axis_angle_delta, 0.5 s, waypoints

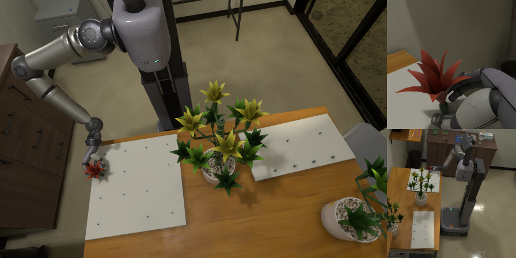R 427 -305 38, 73 44 -53, 51 -86 0, 29, tips 13 19 104, 20 60 105, 5 60 105, -9 34 55. Base. Camera 712 122 807, -48 -1 -88, 14 99 -9

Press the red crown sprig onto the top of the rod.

position: 0.2 0.1 -0.1; rotation: -0.61 0.29 -0.74 0.1; gripper: 1.9; thumb: 0.0 0.5 0.0; index: -0.1 -0.5 0.0; middle: 0.0 -0.3 0.0; ring: 0.0 0.0 -0.1
base: 0.0 0.0 0.0
